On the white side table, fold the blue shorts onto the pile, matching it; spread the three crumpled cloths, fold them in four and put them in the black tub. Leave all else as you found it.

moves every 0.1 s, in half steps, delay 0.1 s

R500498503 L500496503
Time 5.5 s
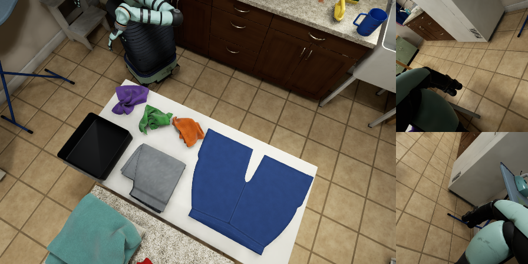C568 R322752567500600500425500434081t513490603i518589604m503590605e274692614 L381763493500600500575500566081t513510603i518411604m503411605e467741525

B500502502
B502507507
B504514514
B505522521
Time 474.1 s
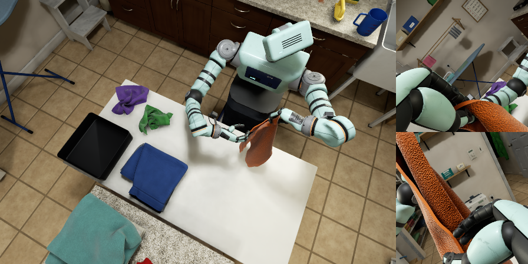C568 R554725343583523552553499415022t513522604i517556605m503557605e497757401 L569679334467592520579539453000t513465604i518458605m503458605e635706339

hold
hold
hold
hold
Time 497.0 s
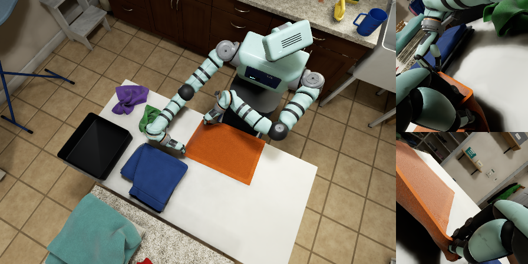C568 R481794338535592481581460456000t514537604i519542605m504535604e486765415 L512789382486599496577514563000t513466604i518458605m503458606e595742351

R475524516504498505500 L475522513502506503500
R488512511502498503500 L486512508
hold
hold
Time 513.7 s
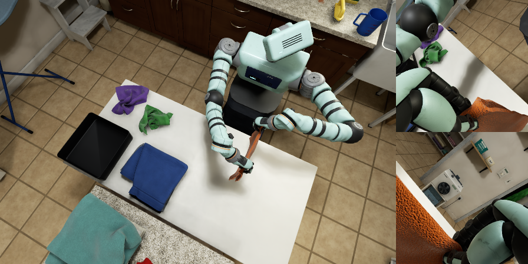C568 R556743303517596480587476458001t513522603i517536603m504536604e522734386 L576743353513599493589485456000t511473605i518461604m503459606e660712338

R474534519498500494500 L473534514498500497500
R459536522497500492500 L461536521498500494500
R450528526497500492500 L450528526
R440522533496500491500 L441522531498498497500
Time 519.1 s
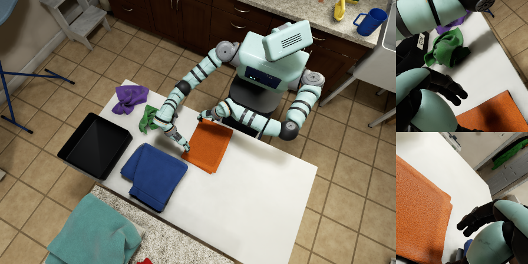C568 R484778342509599488569486429050t512508605i518571606m504571605e480769425 L518778378503600499600497495046t513490604i518431605m503431605e606726343

R505482524506526501500 L557482456501468504500
R505484521507526503500 L556486457501470504500
R505490514504516502500 L536490474502482503500
L514496492500494500500
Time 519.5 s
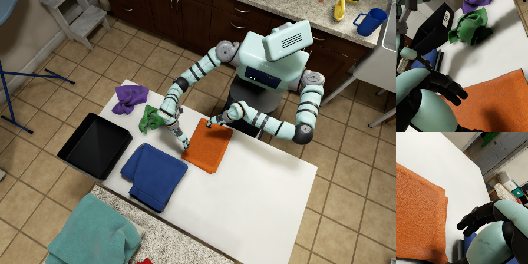C568 R485776346505599491556489418050t512508605i518571606m504571605e477769430 L528775369500600500599500515046t513490604i518431605m503431605e617722339

L503498500
L501498502500500500500
L501496502
R504496502500502500500t500496500i500504500m500504500 L504496499500498500500t500503500i500497500m500497500
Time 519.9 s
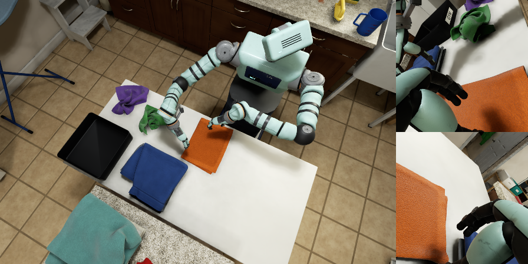C568 R484776346506599491556489418050t512508605i518571606m504571605e477769430 L528775369500600500599500516046t513490604i518431605m503431605e617722338

R507496507502512499500t500493500i500507500m500507500 L509498489501490502500t500508500i500492500m500492500
R511498512503522498500 L512500476502480503500t500509500i500492500m500492500
R515502514505528496500e502516516 L514502472504476502500i500494500m500494500
R515504514505530496500 L516504471503474500500
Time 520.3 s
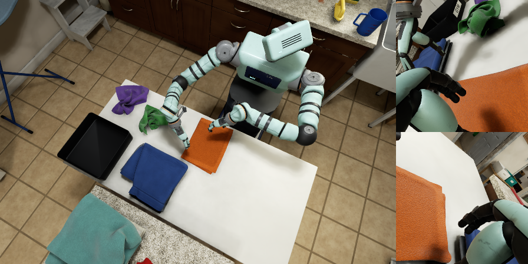C568 R486776348506600492543491410063t512502605i518577606m504577605e477771434 L530776365498600502596501528062t512498605i518423605m503424605e620722338

R515504514503528498500 L513506471501474502500
R515506514503528498500 L511506470502474503500
R514508512505528496500 L512506472502476503500
R513506511505528496500 L510508473502476503500
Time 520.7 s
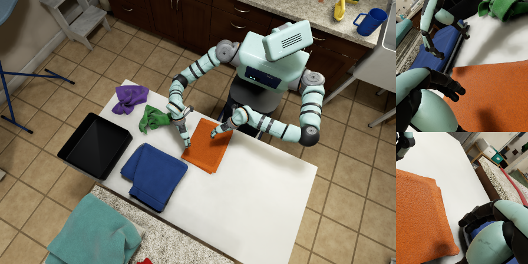C568 R489779351507600494522493403064t512501605i518578606m504577605e476774438 L532778358496600503589502546064t512499604i518423606m503423605e622723337

R513506511503528498500 L507510473504474502500
R515510511503528498500 L506510474504474502500
R515510511503528498500e505512504 L506510474501474502500
R514510509505528496500e506510501 L503510473501476502500
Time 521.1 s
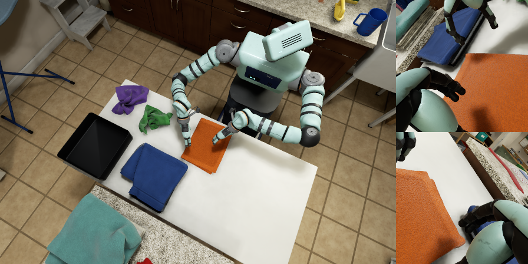C568 R492782353508600495498495400064t512501605i518578606m504577605e476775441 L533781351494600505576502564064t512499604i518423606m503423605e622724337

R514512509503526498500e506510501 L500510473501478502500
R516512508502524499500 L499512471501478502500
R519514509502522499500 L498516470501478502500
R519516509502520499500 L497518468501478502500
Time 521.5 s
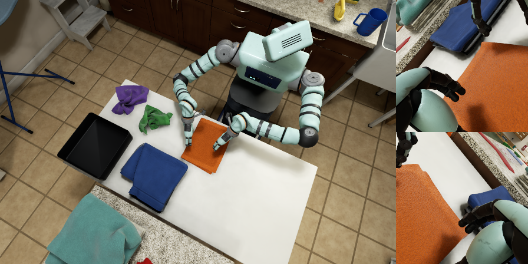C568 R495785354509600495481497402064t512501605i518578606m504577605e477777442 L532784345492600505566501575064t512499604i518423606m503423605e621726337

R515518507502520499500 L496518471498478501500
R514520505502520499500 L497520475498478501500
R511520505499520498500 L498520484501482502500
R508520504500516500500 L501520492501484502500
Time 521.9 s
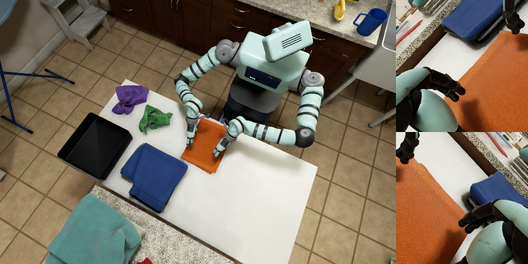C568 R497790355509599494467498406064t512501605i518578606m504577605e479780443 L531789340491599504554501584064t512499604i518423606m503423605e618729337

R505520504500508500500 L502520499498490501500
R501520502500502500500 L501522502
R501522502 L503522500
R503524500 L503522500
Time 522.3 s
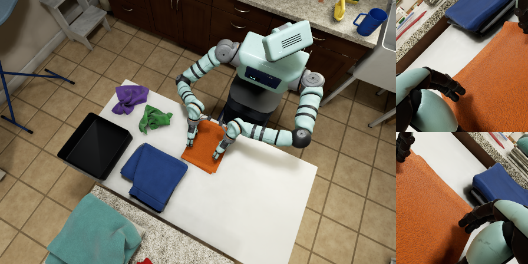C568 R497796356509599494463498407064t512501605i518578606m504577605e480783444 L531795339490599503550502587064t512499604i518423606m503423605e617732338

R503522500 L503524500
R503520500 L502524503
R501512502m500499500 L502512503
R502504503t501508500i500495500m500497500
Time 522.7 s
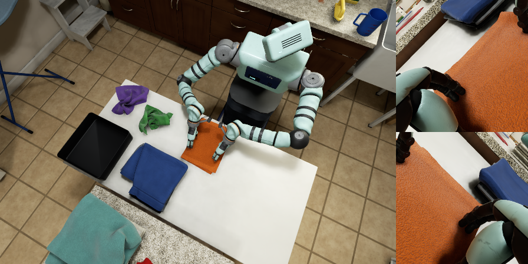C568 R497799356509599494463498407064t512501605i518578606m504578605e482785445 L531799339490599503550502587064t512499604i518422605m503422605e616735338

Rt501516500i500490500m500494500
Rt501518500i500488500m500492500
Rt501513500i500492500
R500504500t501521496i500486498m500489499 Lt500495500i500504500m500505500
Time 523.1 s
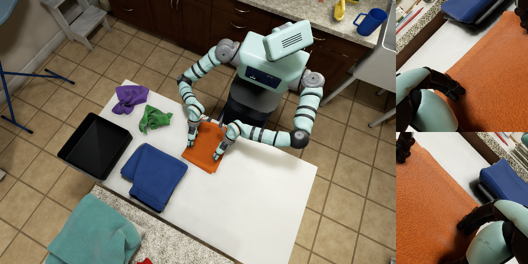C568 R498799356509599494463498407045t513512605i518569606m504572605e482785445 L531799339490599503550502587064t512499605i518422605m503422605e616735338

Rt502533489i499477494m500484497
Rt503536486i499474493m500482497 Li500504500m500505500
Rt503529487i499478493m500483497 Lt500495500i500504500m500505500
Ri500481494m500487498 Lt500495500i500505500m500505500
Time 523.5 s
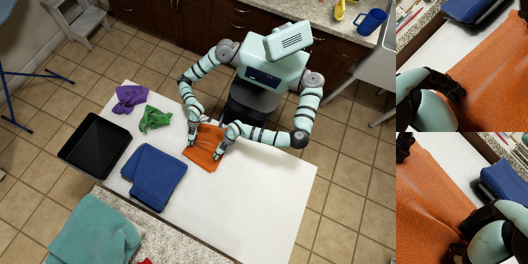C568 R497800355509599494463498407009t514534600i517554603m504556603e482785446 L531799339490599503550502587056t513496604i518427605m503426605e616735338

Rt503521489i500480493m500488497 Lt500495500m500505500
Rt503523488i500479492m500487497 Lt500495500i500505500m500505500
Rt503524487i499478491m500487496 Lt500495500i500505500m500505500
Rt503525487i500478491m501487496 Lt500495500i500505500m500505500
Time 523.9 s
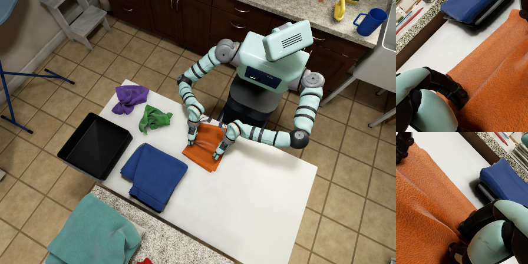C568 R497799355509599494463498407007t514534601i517553604m503554604e482785446 L531799339490599503550502587049t513493604i518431605m504431605e616735338

Rt503526486i499477490m501487495 Lt500495500i500505500m500505500
Rt502527485m500487495 Lt500495500i500505500m500505500
Ri500476490m500486495 Lt500495500i500505500
Lt500495500i500506500m500504500
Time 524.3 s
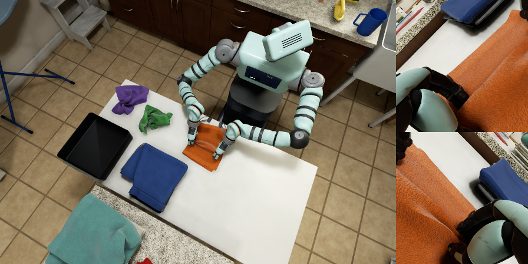C568 R497799356509599494463498407006t515534601i518552605m503552604e482785446 L531799339490599503550502587041t513489604i518436606m504435605e616735338

Rt503528484i498476489 Lt500495500i500506500m500504500
Ri499476488m501486494 Li500506500m500504500
Lt499495500i500506500m500504501
Rt503529483i498476488 Li499507500m500504501
